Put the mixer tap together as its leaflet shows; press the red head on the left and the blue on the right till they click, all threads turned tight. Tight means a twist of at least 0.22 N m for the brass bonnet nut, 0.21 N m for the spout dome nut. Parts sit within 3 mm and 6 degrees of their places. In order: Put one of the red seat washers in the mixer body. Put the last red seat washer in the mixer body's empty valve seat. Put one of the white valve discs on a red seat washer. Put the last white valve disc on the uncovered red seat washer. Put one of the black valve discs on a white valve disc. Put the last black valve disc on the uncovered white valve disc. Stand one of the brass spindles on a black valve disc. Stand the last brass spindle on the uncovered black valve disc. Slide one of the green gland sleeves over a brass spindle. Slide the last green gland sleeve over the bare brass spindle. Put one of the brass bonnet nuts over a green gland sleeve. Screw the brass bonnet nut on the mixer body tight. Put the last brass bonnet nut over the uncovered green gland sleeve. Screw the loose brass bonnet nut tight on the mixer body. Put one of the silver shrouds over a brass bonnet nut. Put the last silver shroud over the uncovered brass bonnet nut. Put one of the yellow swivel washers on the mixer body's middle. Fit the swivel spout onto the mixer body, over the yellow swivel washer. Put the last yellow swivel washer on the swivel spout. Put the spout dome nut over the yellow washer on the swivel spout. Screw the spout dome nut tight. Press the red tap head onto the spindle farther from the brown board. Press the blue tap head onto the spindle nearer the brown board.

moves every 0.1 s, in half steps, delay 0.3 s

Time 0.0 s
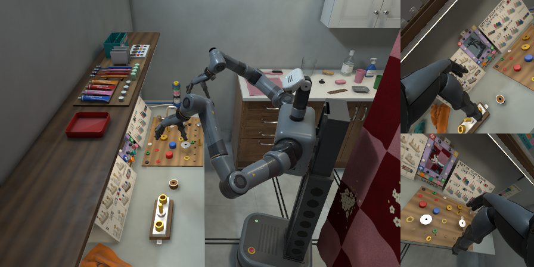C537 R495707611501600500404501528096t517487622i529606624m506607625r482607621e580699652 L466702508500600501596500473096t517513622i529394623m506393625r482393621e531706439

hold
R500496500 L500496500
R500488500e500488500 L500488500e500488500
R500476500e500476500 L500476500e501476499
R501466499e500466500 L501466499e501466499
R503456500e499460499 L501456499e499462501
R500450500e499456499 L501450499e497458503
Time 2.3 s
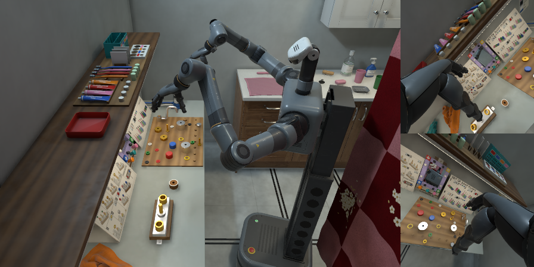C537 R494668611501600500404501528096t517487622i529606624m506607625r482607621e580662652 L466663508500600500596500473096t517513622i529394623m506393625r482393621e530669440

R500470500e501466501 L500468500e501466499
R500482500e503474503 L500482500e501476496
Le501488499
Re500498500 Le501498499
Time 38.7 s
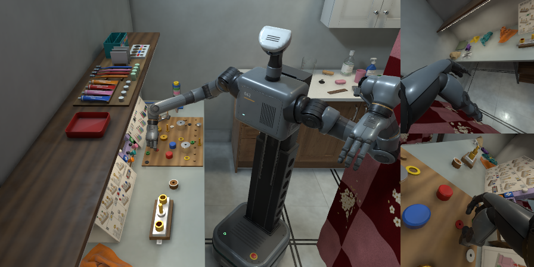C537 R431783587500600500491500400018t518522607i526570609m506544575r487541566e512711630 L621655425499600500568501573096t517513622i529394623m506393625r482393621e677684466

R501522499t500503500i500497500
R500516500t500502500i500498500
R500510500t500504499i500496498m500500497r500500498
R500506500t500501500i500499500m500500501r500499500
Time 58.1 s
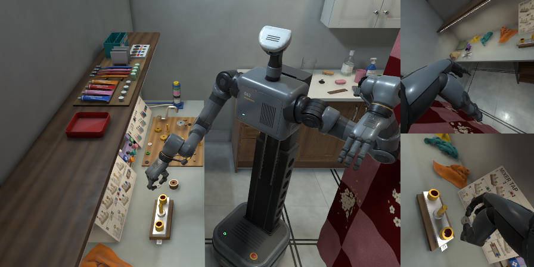C537 R450752474496600506424501435008t518529608i525563609m506544565r487542558e499731568 L621655425499600500568501573096t517513622i529394623m506393625r482393621e677684466

R505546408494472500500
R502552425496478501500
R502556445497484500500
R500548469497490500500
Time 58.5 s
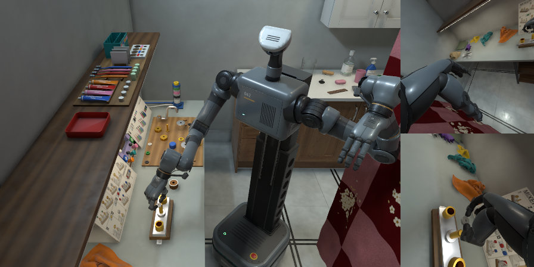C537 R452760453496600503441500420008t518529608i525563609m506544565r487542558e496726555 L621655425499600500568501573096t517513622i529394623m506393625r482393621e677684466

R502538487
R499522499
R499508501t501502499i500497499m500500501
Ri500498499m500500502r500500502
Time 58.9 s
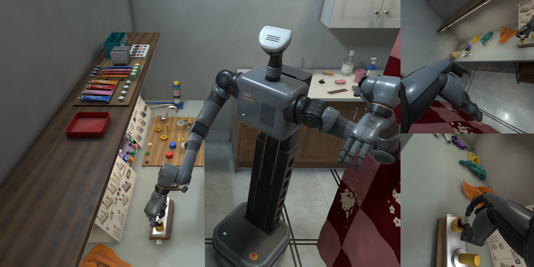C537 R453770444496600502448499415008t518529608i525563609m506544565r487542558e496724549 L621655425499600500568501573096t517513622i529394623m506393625r482393621e677684466

Rt500502499
Rm500500502r500500502
hold
hold
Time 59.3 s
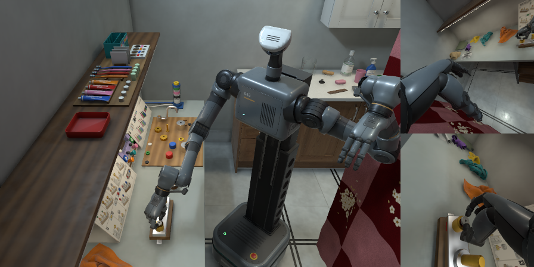C537 R453771444496600502447499415008t518529608i525563609m506544566r487542559e496725549 L621655425499600500568501573096t517513622i529394623m506393625r482393621e677684466

R499502501
R497506503
R497506503
R499506501
R499506501
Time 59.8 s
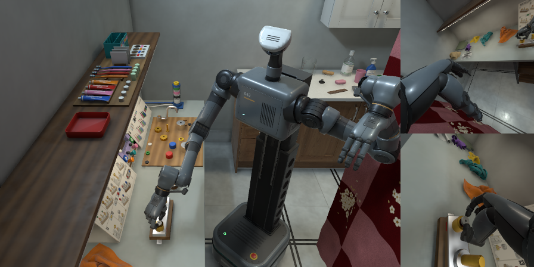C537 R452772444496600501447499415008t518529608i525563609m506544568r487542560e496725549 L621655425499600500568501573096t517513622i529394623m506393625r482393621e677684466

R500508500
hold
hold
R500500500
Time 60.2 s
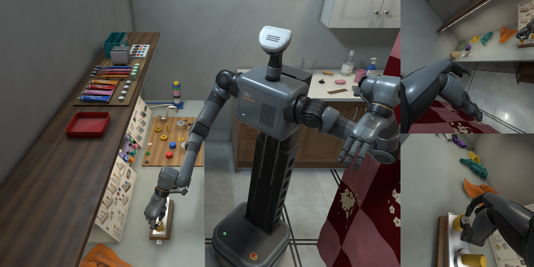C537 R452773445496600501447499415008t518529608i525563609m506544568r487542560e496725549 L621655425499600500568501573096t517513622i529394623m506393625r482393621e677684466

hold
hold
hold
hold
R499498501
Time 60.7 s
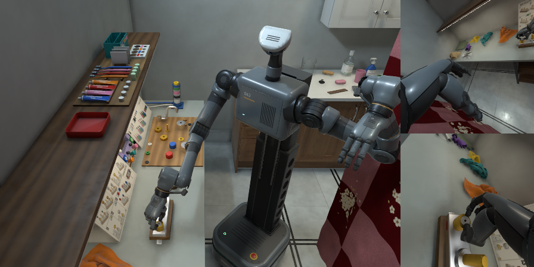C537 R452773445496600502447499415008t517529607i525563609m506544568r487542560e496725549 L621655425499600500568501573096t517513622i529394623m506393625r482393621e677684466

hold
R497498500
R497500500
hold
R497502500t501503499m500500501r500499501
hold
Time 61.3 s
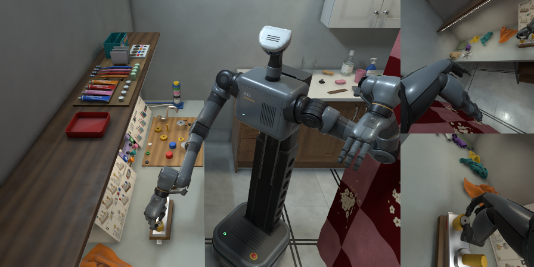C537 R452773445496600502447499415008t517529607i525562609m506544568r487542560e496725549 L621655425499600500568501573096t517513622i529394623m506393625r482393621e677684466

hold
R500502500
Ri500498499
Rt501504499m500500499r500501499
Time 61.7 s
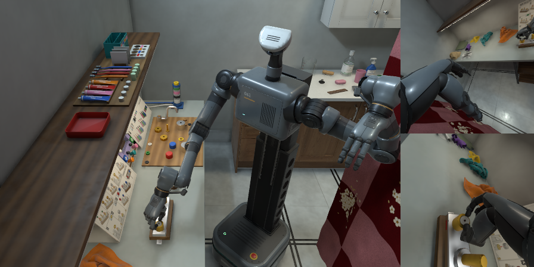C537 R452773445496600501447499415008t518529608i525562608m506544569r487541561e496725549 L621655425499600500568501573096t517513622i529394623m506393625r482393621e677684466

Rt501503499
hold
Rr500500501
Rm500500501
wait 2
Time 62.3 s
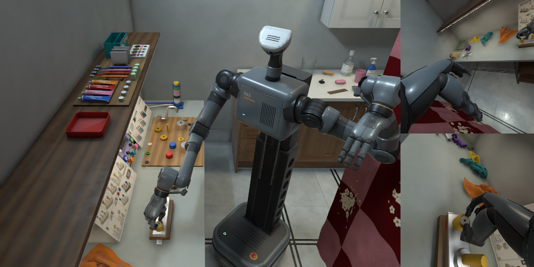C537 R452773445496600501447499415008t518529608i525562608m506544568r487542561e496725549 L621655425499600500568501573096t517513622i529394623m506393625r482393621e677684466

R499500501
R497498500
Rt500503499r500500499
R497498500
R497500500i500499500
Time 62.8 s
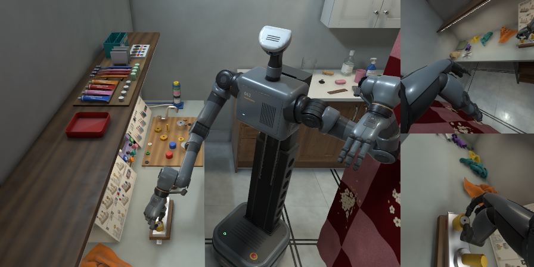C537 R452773445496600502447499415008t518529608i525562608m506544569r487542561e496725549 L621655425499600500568501573096t517513622i529394623m506393625r482393621e677684466

R497502500
hold
hold
Ri500498499r500500501
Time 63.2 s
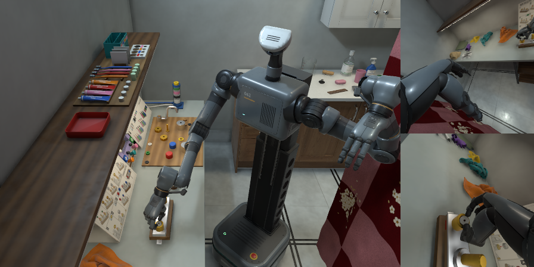C537 R451773445496600501447499415008t518529608i525562608m506544569r487541560e496725549 L621655425499600500568501573096t517513622i529394623m506393625r482393621e677684466

hold
hold
hold
hold
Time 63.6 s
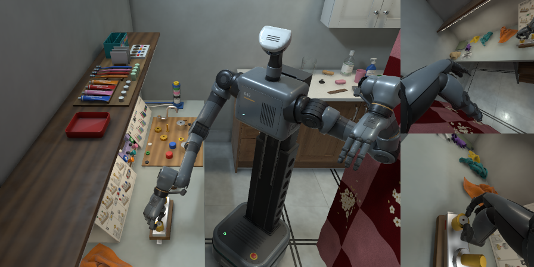C537 R451773445496600502447499415007t517529607i525563609m506544569r487542561e496725549 L621655425499600500568501573096t517513622i529394623m506393625r482393621e677684466

hold
R499498501
R497498503
hold
Rr500500499
R500502500t500502500i500499500m500500499
Ri500499500
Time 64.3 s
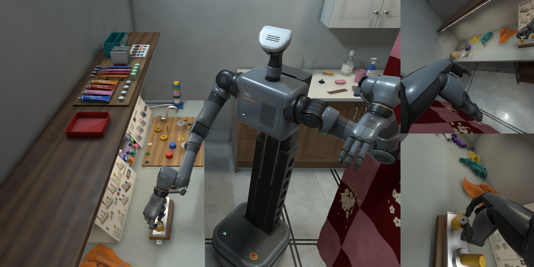C537 R451773445496600502447499415006t518530607i525561608m506544569r487542561e496725549 L621655425499600500568501573096t517513622i529394623m506393625r482393621e677684466

Rt499503501i499497501m500500506r500499506
Rt500503501i500496501
Rt500503501i500496501
Rt500503500i500495500
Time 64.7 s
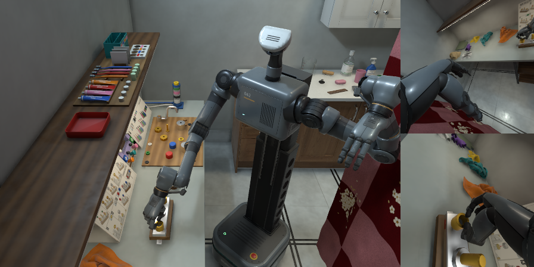C537 R451774445496600502447499415003t518532607i525560608m506544568r487541561e496725549 L621655425499600500568501573096t517513622i529394623m506393625r482393621e677684466

Rt500504500i500495500
Ri500495500
Rt500504500
Rt500504500
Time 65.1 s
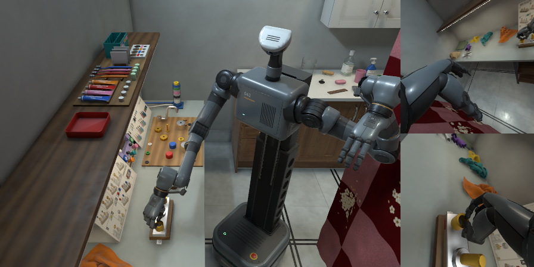C537 R451773445496600501447499415000t518536608i525555609m506544574r487541566e496725549 L621655425499600500568501573096t517513622i529394623m506393625r482393621e677684466

R499500501t500500499i500499499
Rt501502498i500496498m500500499r500500499
R500500500t501503498i500495497m500500497r500500497
R500490500t500501499i500499499
R500474500t500493501i501509500m500499500r500499500
R500450506t500485501i502518501m500500503r500500502
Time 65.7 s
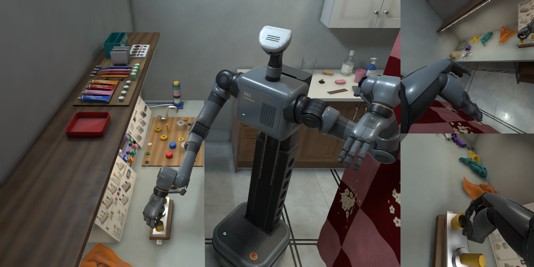C537 R451773445496600502447499415000t517539607i524550609m506544574r487541566e496725549 L621655425499600500568501573096t517513622i529394623m506393625r482393621e677684466

R498428513500498500500t500484502i502518501m500500503r500500503
R494418534500494500500
R489418558501490501500t500496499
R483434580501488501500
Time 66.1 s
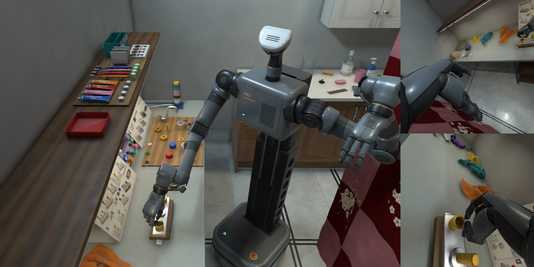C537 R451766446496600501447499415007t517530608i525562609m506544574r487540566e494724551 L621655425499600500568501573096t517513622i529394623m506393625r482393621e677684466

R480452594501486501500
R479470604501484501500
R479482607501482501500
R479494610500482500500
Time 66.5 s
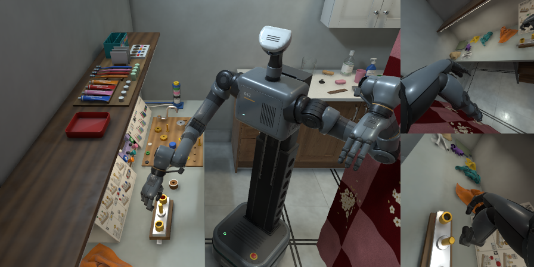C537 R448750459494600501454498411017t517523608i526570609m506544575r487540567e490725564 L621655425499600500568501573096t517513622i529394623m506393625r482393621e677684466

R479502610501482501500
R479508610501482501500
R477512609500484503500
R479516607500484503500
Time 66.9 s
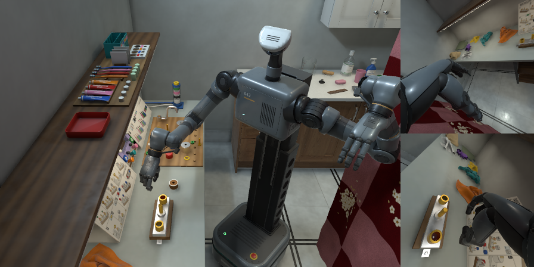C537 R443747482493600500466497406017t517523607i526570609m506544575r487540567e490725585 L621655425499600500568501573096t517513622i529394623m506393625r482393621e677684466

R479518607501484501500
R479522607501484501500
R479524604501484501500
R479526604501482501500
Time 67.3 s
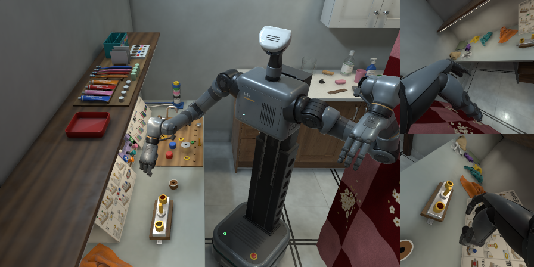C537 R439749503491600499476497403017t517523607i526570609m506544575r487540567e493723600 L621655425499600500568501573096t517513622i529394623m506393625r482393621e677684466

R479528604501482501500
R479530604501484501500
R479530604501484501500
R480532603500484503500
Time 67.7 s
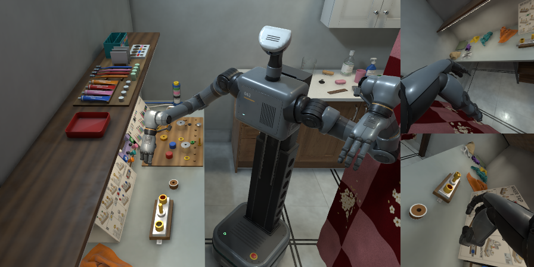C537 R434754528489599498491497400017t517523607i526570609m506544575r487540567e500716618 L621655425499600500568501573096t517513622i529394623m506393625r482393621e677684466

R479534602500484503500
R479536602501484501500
R480536603501484501500
R480538603501484501500
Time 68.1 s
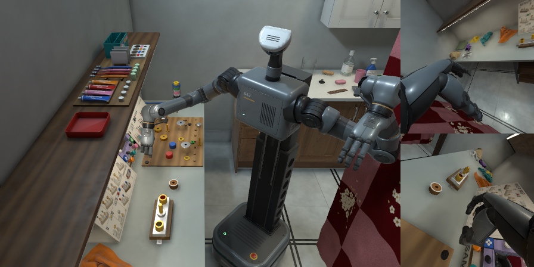C537 R429761551488599496503496400017t517523607i526570609m506544575r487540567e505712626 L621655425499600500568501573096t517513622i529394623m506393625r482393621e677684466

R480538600501484501500
R480540600501484501500
R479540599500484503500
R480538589500486503500
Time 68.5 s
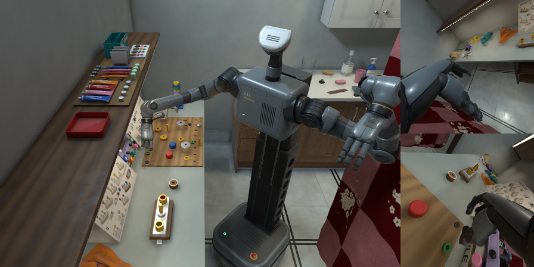C537 R425768570487599495513497401017t517523607i526570609m506544575r487540567e506710628 L621655425499600500568501573096t517513622i529394623m506393625r482393621e677684466

R483536578501488501500
R489528558501490501500
R494520537501494501500
R497510520
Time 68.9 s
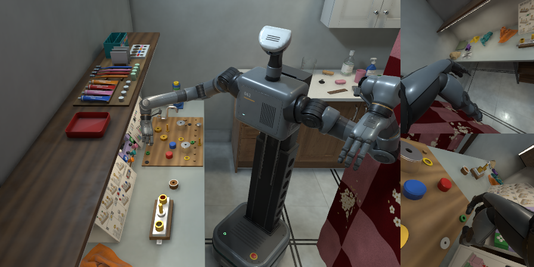C537 R420777593486599492526496403017t517523607i526570609m506544575r487540567e501708626 L621655426499600500568501573096t517513622i529394623m506393625r482393621e677684466

R498504507503498500500
hold
hold
hold
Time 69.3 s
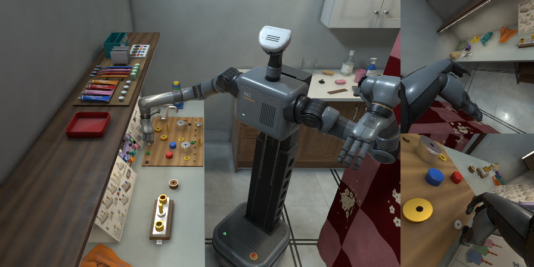C537 R419781601486599492529497404017t517523607i526570609m506544575r487540567e498708624 L621655425499600500568501573096t517513622i529394623m506393625r482393621e677684466

hold
hold
R500506500
R500514500
R500522500
